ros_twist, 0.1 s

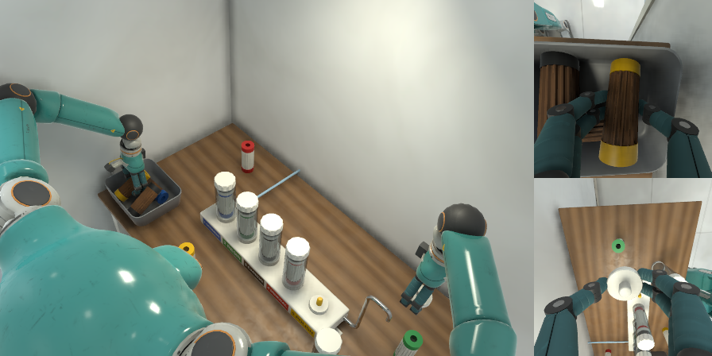R 433 -414 292, 0 0 -100, -98 20 0, 39, tips 0 -27 144, 12 27 146, -12 30 146. L 401 458 45, -9 9 -99, 23 97 7, 30, tips 0 24 144, 12 -26 146, -12 -21 146. Base. Camera -143 -412 1128, 56 38 -73, 60 -80 4

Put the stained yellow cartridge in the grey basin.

right_twist: {linear: {x: 0.000, y: 0.000, z: 0.000}, angular: {x: 0.00, y: 0.00, z: 0.00}}
right_gripper: {position: 0.024}
right_thumb: {thumb_x: 0.000, thumb_y: 0.000, thumb_z: 0.000}
right_index: {index_x: 0.000, index_y: 0.000, index_z: 0.000}
right_middle: {middle_x: 0.000, middle_y: 0.000, middle_z: 0.000}
left_twist: {linear: {x: 0.003, y: -0.002, z: 0.007}, angular: {x: 0.01, y: 0.02, z: 0.09}}
left_gripper: {position: 0.022}
left_thumb: {thumb_x: 0.000, thumb_y: 0.111, thumb_z: 0.030}
left_index: {index_x: 0.000, index_y: -0.101, index_z: 0.021}
left_middle: {middle_x: 0.000, middle_y: -0.081, middle_z: 0.020}
cmd_vel: {linear: {x: 0.000, y: 0.000}, angular: {z: 0.00}}
